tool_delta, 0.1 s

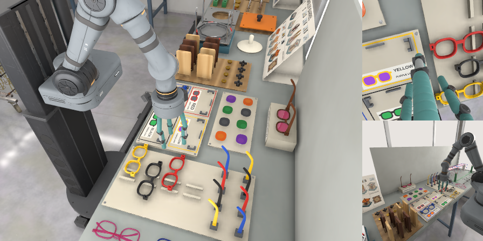R -29 717 608, 6 100 -6, 21 -7 -97, 67. Camera 768, 0 72 70, 100 0 0

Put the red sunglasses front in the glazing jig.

R484552504498502500500
